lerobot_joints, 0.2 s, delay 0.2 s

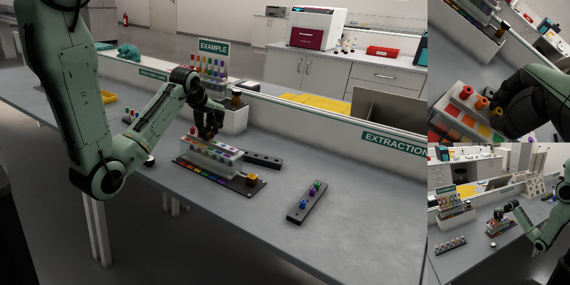R joints -13 0 124 -1 -83 1, 542 119 133, 7 1 -100, 98 19 7, 5, tips 19 45 147, 31 69 149, 8 69 149, -14 52 68. Torso joints 705. Base. Camera -93 -591 587, 61 65 -45, 74 -66 5
{"j1.pos": -12.7, "j2.pos": -0.2, "j3.pos": 124.4, "j4.pos": -1.3, "j5.pos": -83.2, "j6.pos": 1.4, "grip.pos": 4, "thumb_x.pos": 18.7, "thumb_y.pos": 45.3, "thumb_z.pos": 147.4, "index_x.pos": 31.2, "index_y.pos": 69.1, "index_z.pos": 149.4, "middle_x.pos": 7.8, "middle_y.pos": 68.9, "middle_z.pos": 148.7, "ring_x.pos": -14.2, "ring_y.pos": 51.6, "ring_z.pos": 67.5, "t1.pos": 704.9, "forward.pos": 0.0, "left.pos": 0.0, "turn_left.pos": 0.0}

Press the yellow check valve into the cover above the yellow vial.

{"j1.pos": -12.8, "j2.pos": -0.1, "j3.pos": 124.4, "j4.pos": -1.3, "j5.pos": -84.0, "j6.pos": 1.5, "grip.pos": 7, "thumb_x.pos": 18.3, "thumb_y.pos": 43.1, "thumb_z.pos": 147.3, "index_x.pos": 31.2, "index_y.pos": 70.1, "index_z.pos": 149.4, "middle_x.pos": 7.8, "middle_y.pos": 69.9, "middle_z.pos": 148.7, "ring_x.pos": -14.3, "ring_y.pos": 51.6, "ring_z.pos": 67.5, "t1.pos": 704.6, "forward.pos": 0.1, "left.pos": 0.0, "turn_left.pos": 0.0}
